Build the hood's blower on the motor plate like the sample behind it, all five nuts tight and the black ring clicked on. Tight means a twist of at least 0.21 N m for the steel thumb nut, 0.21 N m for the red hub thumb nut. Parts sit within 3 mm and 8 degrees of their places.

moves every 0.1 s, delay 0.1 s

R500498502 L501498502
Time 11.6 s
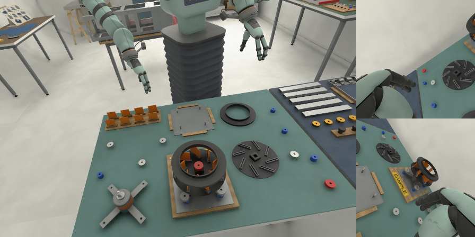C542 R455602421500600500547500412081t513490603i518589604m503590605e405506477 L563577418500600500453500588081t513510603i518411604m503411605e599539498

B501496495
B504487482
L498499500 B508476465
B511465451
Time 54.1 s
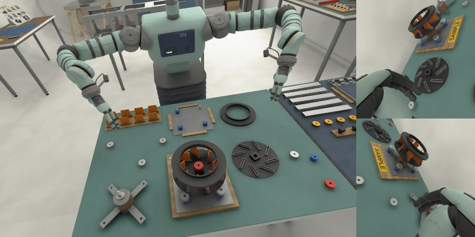C542 R424615381500600500561500421076t513495605i520584605m505583605e366576459 L588615403500600500538500592040t513487604i520434605m505435605e622569493

R500498501e499508498 L500498501e501509498
Re499508498 L500496500e501510498
Re499510497 Le501512498
Re500510497 Le500513497
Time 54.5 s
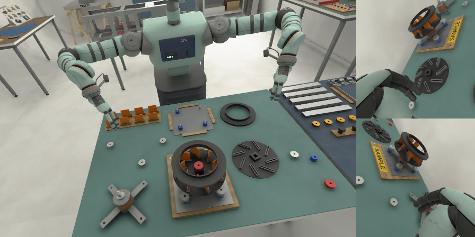C542 R424615381500600500561500421076t513495605i520584605m505583605e366579458 L588615403500600500538500593040t513487604i520434605m505435605e623572493

Re500511496 L500498501e501513498
R500497501e500510497 L500498501e500511497
R499499502e500508497 Le500509497
Re501508496 L499500502
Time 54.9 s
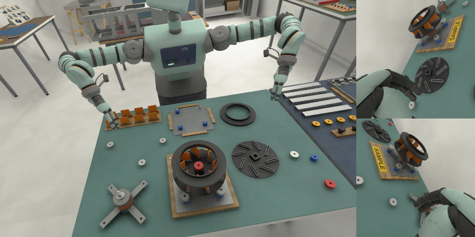C542 R424616381500600500561500421076t513495605i520584605m505583605e365582457 L588616403500600500538500593040t513487604i520434605m505435605e623577493

hold
hold
hold
hold
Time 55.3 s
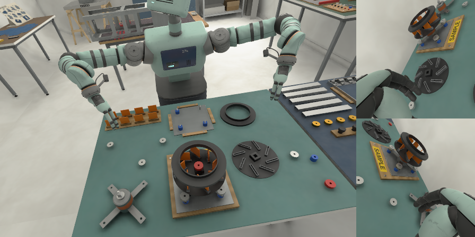C542 R424615382500600500561500421076t513495605i520584605m505583605e365584457 L588615403500600500538500592040t513487604i520434605m505435605e623578493

hold
L505504491500498500500
R500499501 L511510479500494500500
L518517466500490500500
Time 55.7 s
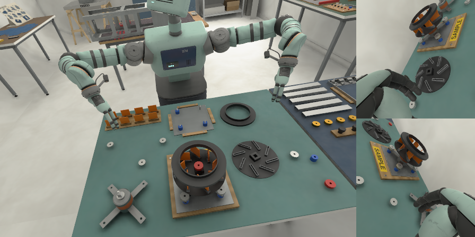C542 R424615382500600500561500421076t513495605i520584605m505583605e365584457 L589617400500600500536500593040t513487604i520434605m505435605e623579491

L523521455499487500500
L525524450499485499500
L526525449499484499500
L526525449499484499500
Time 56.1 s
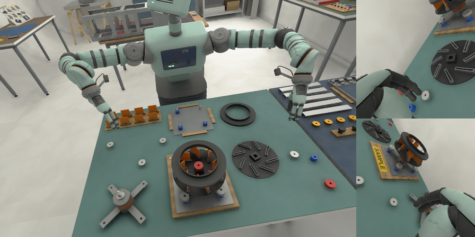C542 R424616381500600500561500421076t513495605i520584605m505583605e365584457 L600627381499600501517499599040t513487604i520434605m505435605e620589477

L526526449499484499500
L524528451499485499500
L522530456499487498500
L515528470498491498500
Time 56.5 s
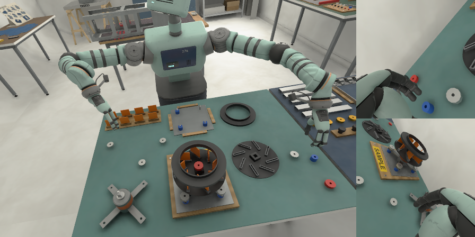C542 R424616381500600500561500421076t513495605i520584605m505583605e365584457 L611639359498600501495498600040t513487604i520434605m505435605e609598458

L508522485498495498500
L504511495
L501503500499499499500
hold
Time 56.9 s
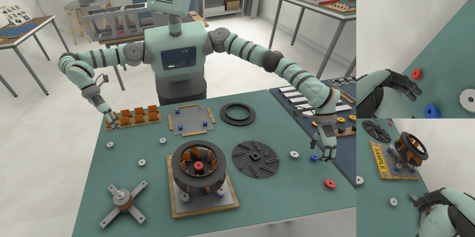C542 R424616381500600500561500421076t513495605i520584605m505583605e365584457 L615647352500600500488500599040t513487604i520434605m505435605e599602448

hold
L500503502t500497500i500503500m500503500
L500508502t500495500i500505500m500505500
L500511502500499500500i500505500m500505500
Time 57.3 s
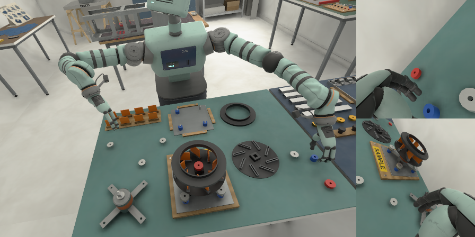C542 R424616381500600500561500421076t513495605i520584605m505583605e365584457 L615649352500600500488500599038t513486604i520436605m505436605e599603448

L499511502t500496500i500505500m500505500
L499509502t500496500i500505500m500505500
L500506502i500505500m500505500
Lt500497500i500505500m500505500
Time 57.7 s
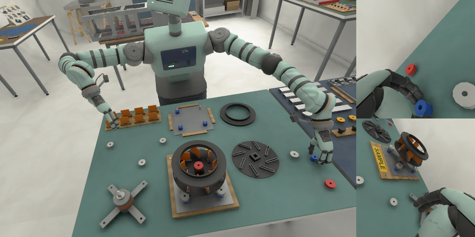C542 R424616381500600500561500421076t513495605i520584605m505583605e365584457 L615654352500600500487500599027t513481604i520442605m505442605e598605447

Lt500497500i500505500m500505500
Lt500497500i500505500m500505500
Lt500496500i500505500m500505500
Lt500496500i500505500m500506500
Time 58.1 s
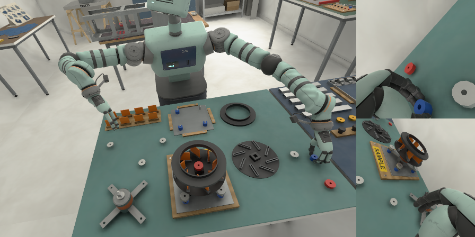C542 R424616381500600500561500421076t513495605i520584605m505583605e365584457 L615655352500600500487500599018t513479604i520448605m505448606e598606447

Lt500501500i500506500m500501500
L499498503t500496499i499502499m500502498
Lt500489497i499504498m500504497
Lt501483496i499504498m500506497
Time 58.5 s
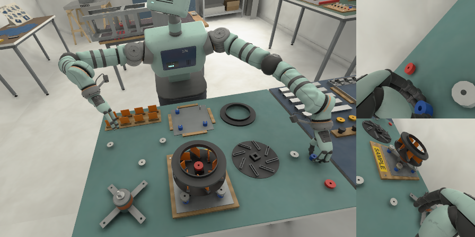C542 R424616381500600500561500421076t513495605i520584605m505583605e365584457 L615654352500600500487500599016t513479604i520451606m505450605e598606448

Lt501487497i499504498m500505498
Li499505498m499506498
Li498506498
L498494504500502500500t501488497
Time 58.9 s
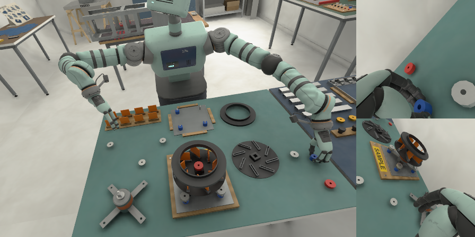C542 R424616381500600500561500421076t513495605i520584605m505583605e365584457 L615654352500600500487500599014t513477604i520450605m505450605e598606448

L495486507500504500500i499507498
L487481514500511500500e516493512
L475481525500521500500t501487496m500507497e524494522
L464484534500529501500t501485495i498508497e525498526
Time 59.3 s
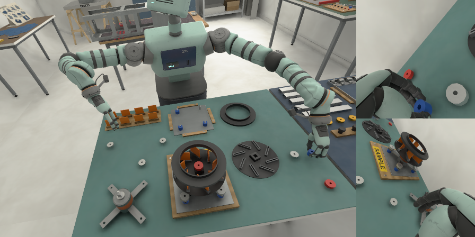C542 R424616381500600500561500421076t513495605i520584605m505583605e365584457 L611649356501600500500500600014t513477604i521450605m505450605e603604451

L459488539500534501500t501484495m500508497
L456491541501536501500
L455492542501537501500
L455493542501538501500
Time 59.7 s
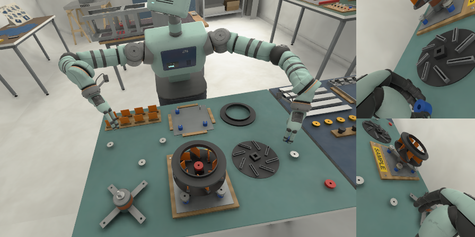C542 R424616382500600500561500421076t513495605i520584605m505583605e365584457 L592645372501600500548500588013t513476604i520450605m505450605e613603463

L455493541501538501500
L455493541501537501500
L455493542501537501500
L455492542501537501500
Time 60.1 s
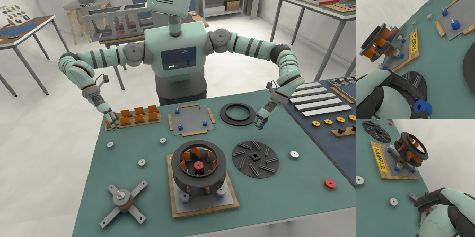C542 R424616381500600500561500421076t513495605i520584605m505583605e365584457 L572642389501600499587499550013t513476604i520450605m505450605e616604468

L455493542501538501500
L455493541501538501500
L455493541501537501500
L455493541501537501500
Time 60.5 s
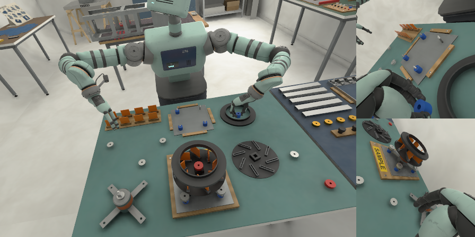C542 R424616381500600500561500421076t513495605i520584605m505583605e365584457 L552640407501600499600499496013t513476604i520450605m505450605e614605465

L455493542501537501500
L454493542501537500500
L454494542501538500500
L456496540501537501500
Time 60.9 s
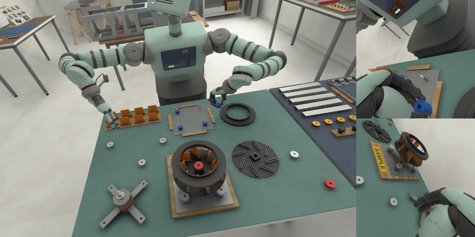C542 R424616381500600500561500421076t513495605i520584605m505583605e365584457 L532637424501600499583499444013t513476604i520450605m505450606e606606455

L460499538501534501500
L468504531500527500500
L480510520500517500500
L491510510501508501500
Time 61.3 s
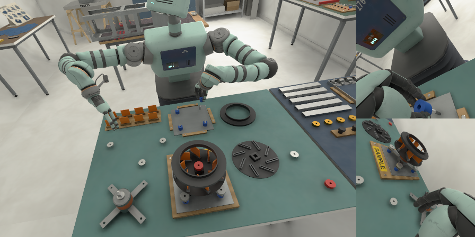C542 R424616381500600500561500421076t513495605i520584605m505583605e365584457 L516639437501600499550499413013t513476604i520450605m505450606e592608443

L498506504
hold
hold
hold
hold
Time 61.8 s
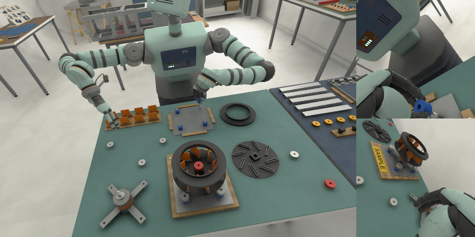C542 R424616381500600500561500421076t513495605i520584605m505583605e365584457 L515641439500600500546500411013t513476604i520450605m505450606e589611442

hold
L501499500
L502499500
hold
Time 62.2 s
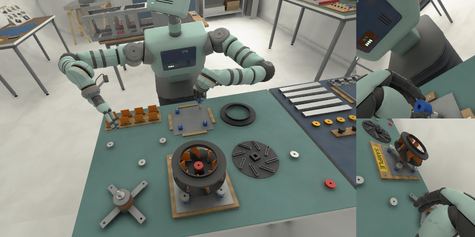C542 R424616381500600500561500421076t513495605i520584605m505583605e365584457 L515641439500600500546500411013t513476604i520450605m505450606e589611442

hold
hold
L501505501
L501512501
L501512501
